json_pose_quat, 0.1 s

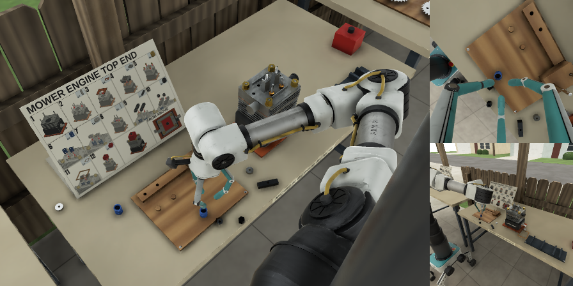R 380 -313 86, 0 0 -100, 30 -95 0, 34, tips 0 -24 200, 20 11 199, -20 12 200. Base. Camera 8 103 1024, 40 -48 -79, -77 -64 0
{"arm": {"position": [0.380, -0.313, 0.086], "rotation": [0.002, -0.988, -0.154, -0.002], "gripper": 0.034, "thumb": [0.000, -0.024, 0.200], "index": [0.020, 0.011, 0.199], "middle": [-0.020, 0.012, 0.200]}, "base": [0.000, 0.000, 0.000]}

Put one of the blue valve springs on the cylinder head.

{"arm": {"position": [0.380, -0.298, 0.079], "rotation": [0.002, -0.985, -0.171, 0.000], "thumb": [0.000, -0.023, 0.200]}}
